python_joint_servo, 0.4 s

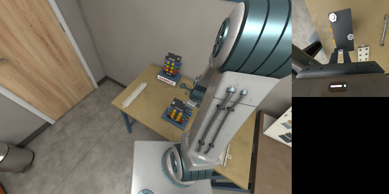R joints -7 11 -26 141 10 29 100, 353 -91 215, 1 0 -100, 79 -62 0, 16. Torso joints 607. Base. Camera -3 152 809, 59 2 -80, 3 -100 0
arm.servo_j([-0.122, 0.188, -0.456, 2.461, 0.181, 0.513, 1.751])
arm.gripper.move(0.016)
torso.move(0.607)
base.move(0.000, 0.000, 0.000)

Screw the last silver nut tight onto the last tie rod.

arm.servo_j([-0.296, 0.208, -0.640, 2.462, 0.251, 0.517, 2.579])
arm.gripper.move(0.000)
